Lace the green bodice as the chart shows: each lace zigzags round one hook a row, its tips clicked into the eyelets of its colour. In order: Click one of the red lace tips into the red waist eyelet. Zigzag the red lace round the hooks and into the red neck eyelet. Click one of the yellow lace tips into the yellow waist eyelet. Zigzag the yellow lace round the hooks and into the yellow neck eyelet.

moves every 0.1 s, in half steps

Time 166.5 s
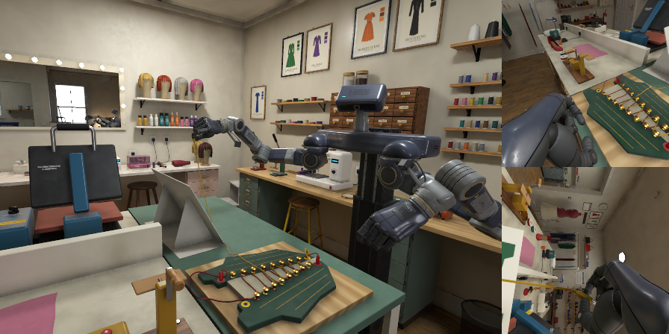C510 R440521532414546477505463407000t518538606i519558607m506545563r490543556l478542551e515544627 L573571410479587545590500543010t517471607i517435608m507457574r490459566l479461559e668562432

R558560436512484495500
R559560438512484495500e493508489
R556560437512486495500
R554558435512486495500
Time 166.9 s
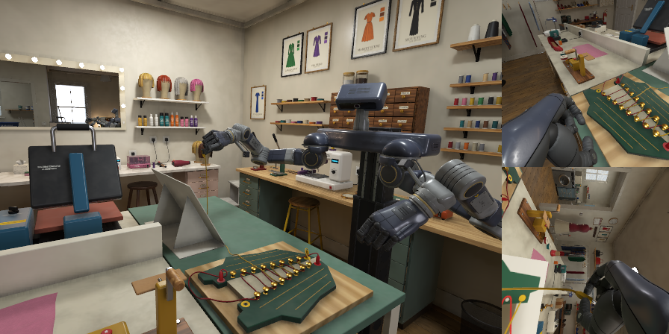C510 R453535517419551472514471405000t518538606i519558607m506545563r490543556l478542551e513546624 L573571410478587545590500543010t517471607i517435608m507457574r490459566l479461559e668562432

R552560433512484495500
R550558431512484495500e481504464
R548558429514482495500e478498456
R546558428516480495500e478500452
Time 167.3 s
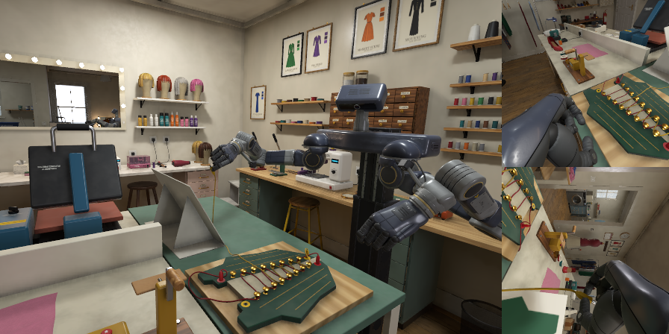C510 R464549501425557467526480406000t518538606i519558607m506545563r490543556l478542551e509548616 L573571410479587545590500543010t517471607i517435608m507457574r490459566l479461559e668562432

R543558426515480493500e476498440
R541556426515480493500e478498436
R539556424518478494500e480500430
R537556422518478494500e483506425
